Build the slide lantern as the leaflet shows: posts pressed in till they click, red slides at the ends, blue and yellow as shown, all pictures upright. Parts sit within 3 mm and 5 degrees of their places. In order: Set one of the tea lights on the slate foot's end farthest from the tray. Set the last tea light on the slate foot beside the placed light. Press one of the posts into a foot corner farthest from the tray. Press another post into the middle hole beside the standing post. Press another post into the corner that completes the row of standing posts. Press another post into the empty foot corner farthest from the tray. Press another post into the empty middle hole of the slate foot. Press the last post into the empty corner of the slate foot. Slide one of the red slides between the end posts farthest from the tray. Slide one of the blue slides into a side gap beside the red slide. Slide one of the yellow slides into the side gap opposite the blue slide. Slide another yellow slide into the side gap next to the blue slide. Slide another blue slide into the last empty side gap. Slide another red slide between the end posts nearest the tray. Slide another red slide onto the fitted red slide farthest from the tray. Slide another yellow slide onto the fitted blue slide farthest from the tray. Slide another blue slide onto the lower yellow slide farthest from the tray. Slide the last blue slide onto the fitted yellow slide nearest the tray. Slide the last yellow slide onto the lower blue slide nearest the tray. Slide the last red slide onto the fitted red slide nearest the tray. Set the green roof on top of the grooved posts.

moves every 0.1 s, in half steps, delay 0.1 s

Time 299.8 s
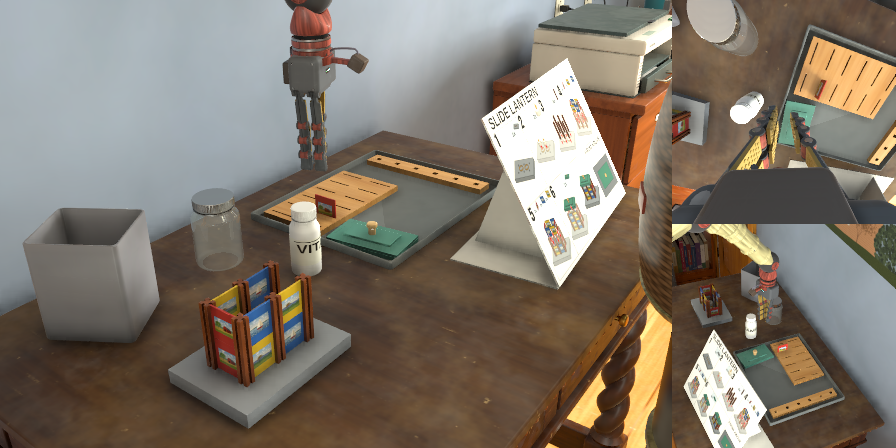C527 R488612541500600499536501593020e561473510

R510516573501538502500
R510526565503536500500
R511546556502528499500
R507564549500516500500
R506572535501506502500
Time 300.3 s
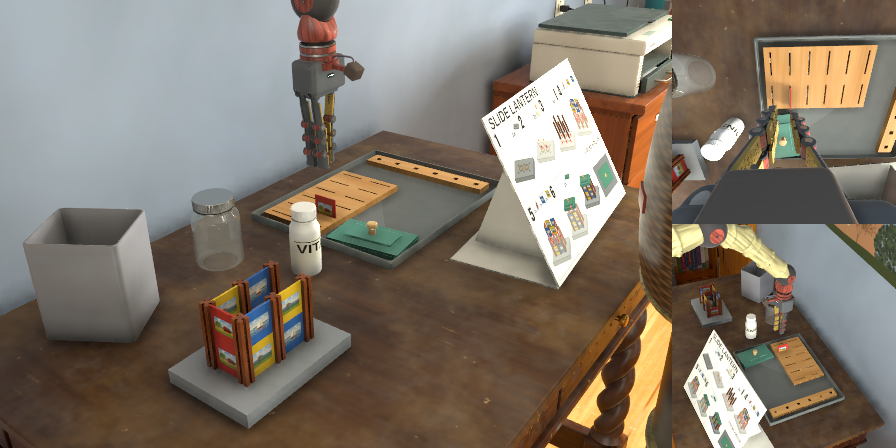C527 R490621559501600499563500578020e561482521

R504564517
R504544505
R502522499
R500506497
hold
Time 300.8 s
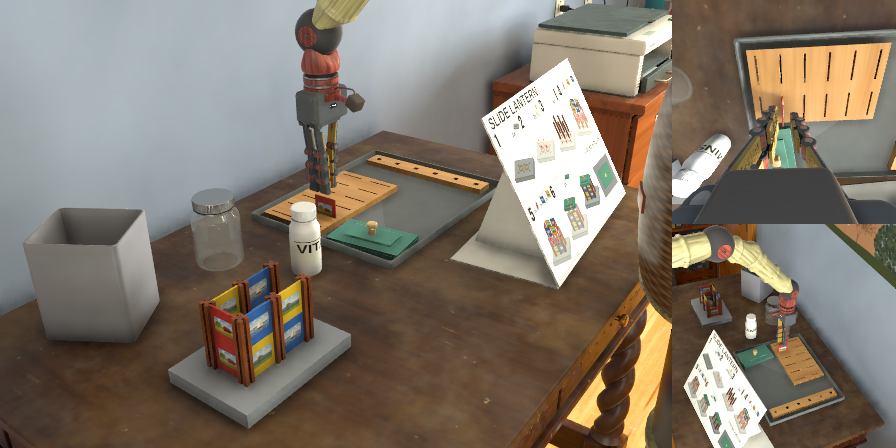C527 R490634563500600500564500577020e559494525

hold
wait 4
R502496496
hold
hold
hold
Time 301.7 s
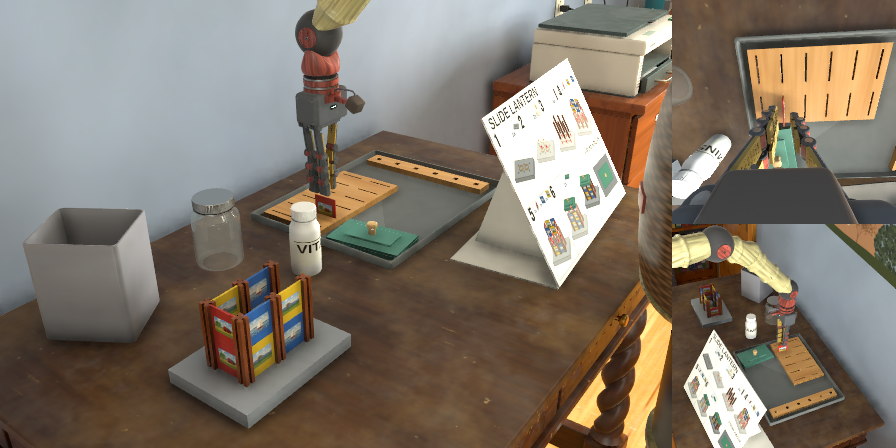C527 R490635562500600500563500577020e559494525

R500504497
R499514496
R500522497
R500522500
R502516499
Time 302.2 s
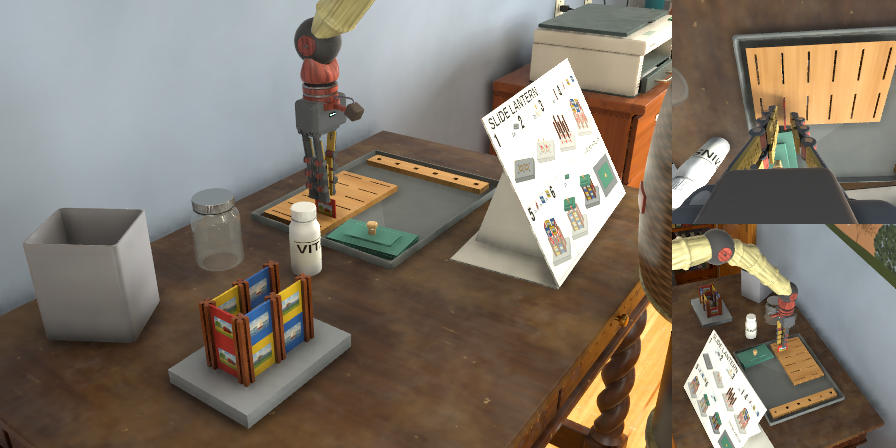C527 R490639562500600500563500577020e558497525

R503510497
hold
hold
R502496499500500500480
hold
hold
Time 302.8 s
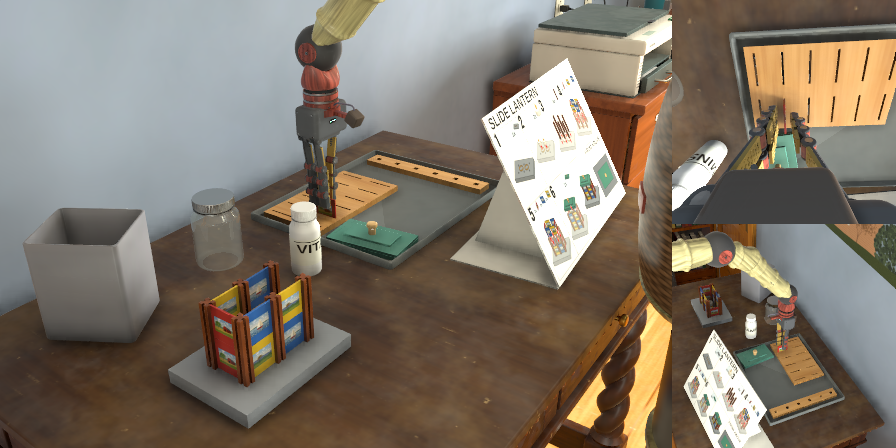C527 R490641562500600500563500577020e558499525

hold
hold
hold
hold
hold
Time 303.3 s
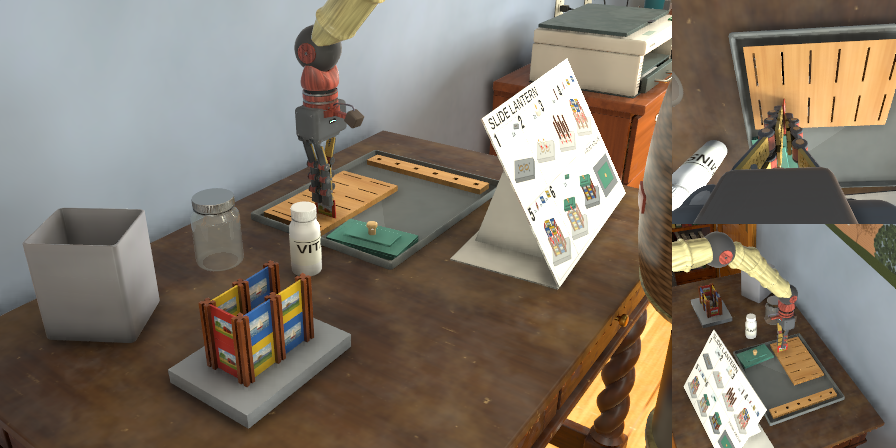C527 R490641562500600500563500577002e558500525

hold
hold
R502480499
R502460499
R502430499
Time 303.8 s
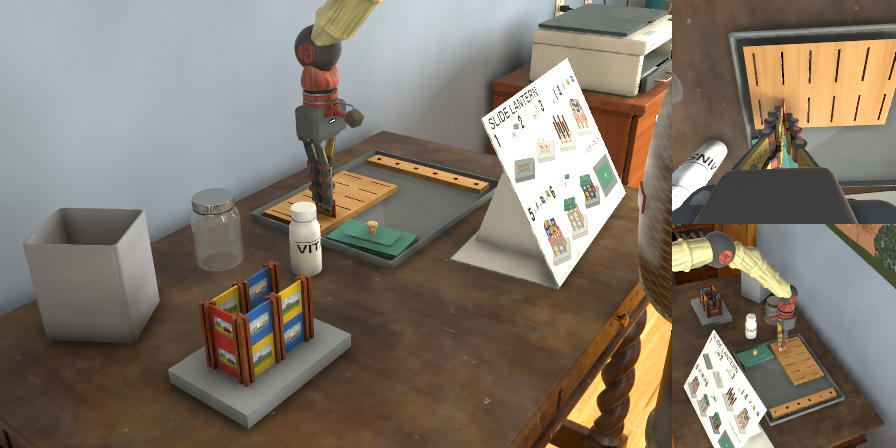C527 R490640562500600500563500577002e558499525

R503410497
R500396494
R501394489
R497398471
R494406453
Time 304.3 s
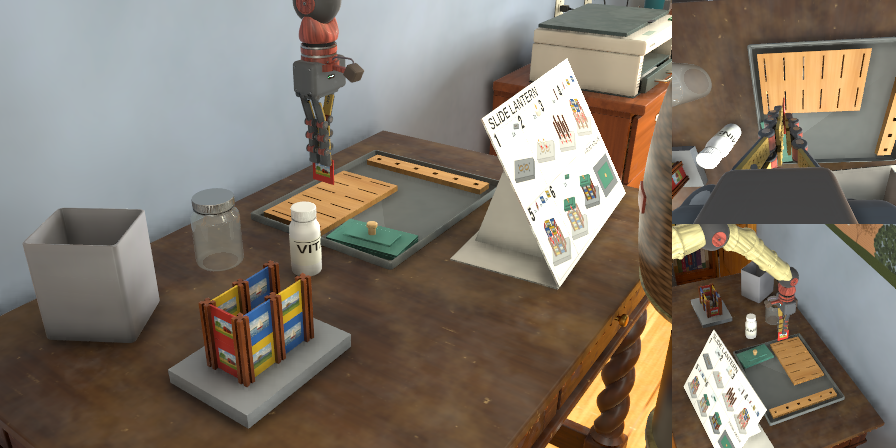C527 R490618561499600500563500577002e562481522

R492424428497500497500
R490444411496500495500
R488466400496500495500
R487482395497500497500
R489492394497500497500
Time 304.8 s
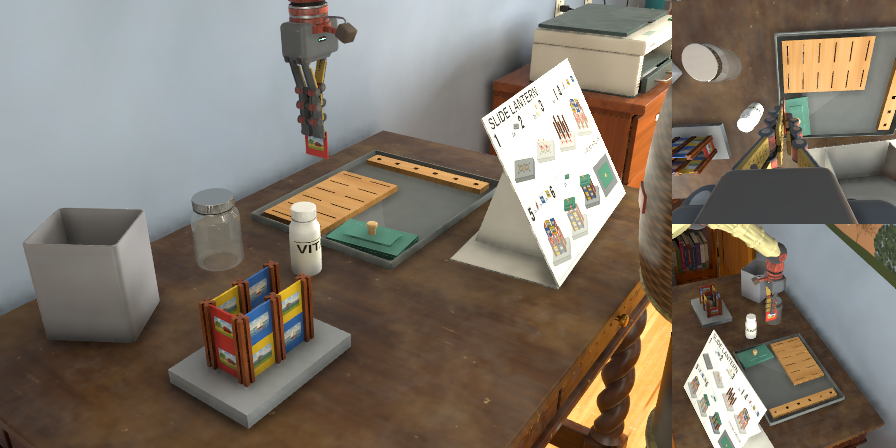C527 R487600542501600499564500577002e564467510

R489496394496500495500
R489496397
R489496397496500498500
R489496397496500498500
R489498397496500498500
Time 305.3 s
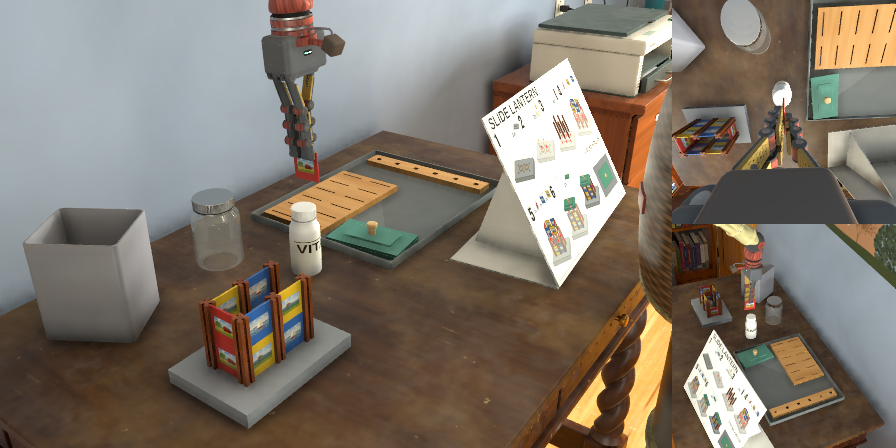C527 R483600514504600497564500577002e561465496

R489498397496500498500
R489496397496500495500
R489494397
R489496397496500498500
R490502398496500498500
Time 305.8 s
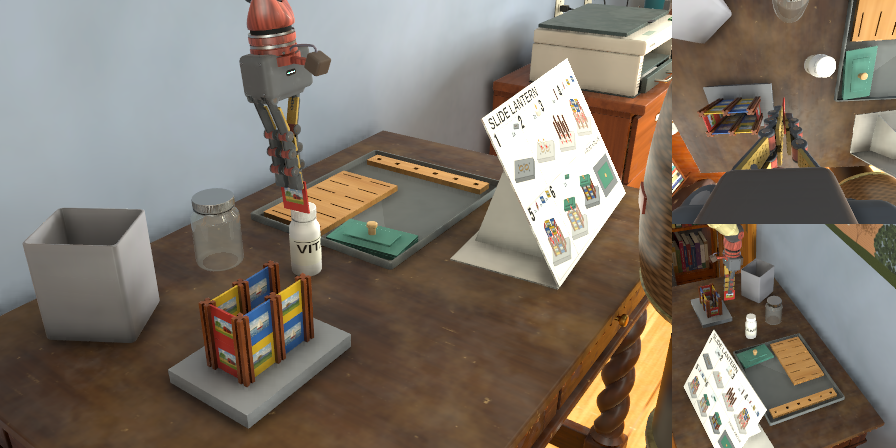C527 R479600485508600495563499577002e558466482

R489510407496500498500
R493524433
R497536463497500500500
R501534486
R502520499
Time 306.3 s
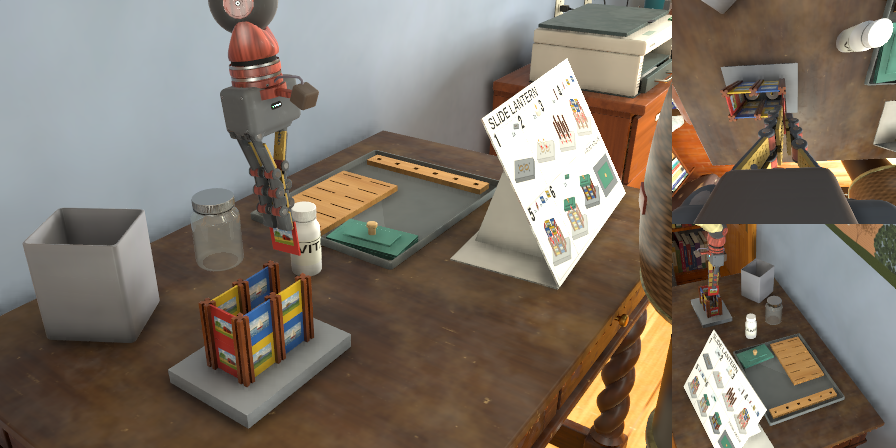C527 R477605464509599493563499577002e554472472

hold
R504498502
hold
hold
hold
